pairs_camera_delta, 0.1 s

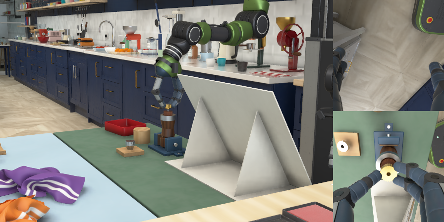R 5 -26 1489, -1 98 19, 83 -10 55, 16, tips 0 -19 145, 12 16 147, -12 13 146. L 494 128 1271, 0 98 18, 62 -14 77, 126, tips 0 75 145, 12 -74 147, -12 -74 147. Base. Camera 1204, 0 -98 -18

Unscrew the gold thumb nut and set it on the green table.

R: position x=-1 y=-2 z=+0 rotation rx=-0.2 ry=+0.2 rz=+0.0 grip=-15 thumb thumb_x=+0 thumb_y=+14 thumb_z=-5 index index_x=+0 index_y=-13 index_z=-5 middle middle_x=+0 middle_y=-11 middle_z=-4 | L: position x=+0 y=+0 z=+0 rotation rx=-0.1 ry=+0.0 rz=+0.0 | base forward=+0 left=+0 turn_left=+0.0
